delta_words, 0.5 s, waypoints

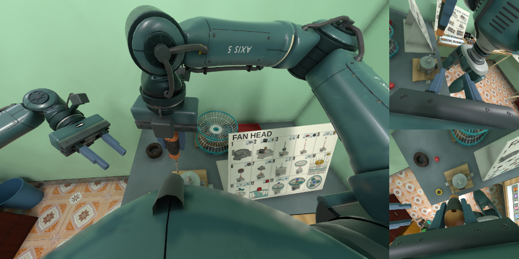R -51 254 183, -2 100 1, 100 2 -7, 33. L -212 299 173, 76 48 -45, -38 -24 -89, 42. Base. Head -8 48. Camera 1372, 0 74 67, 100 0 0

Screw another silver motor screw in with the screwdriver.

R left 25 down 40 near 2 tipaway 2 ccw 61 close 32 L right 0 tipaway 0 B500500500
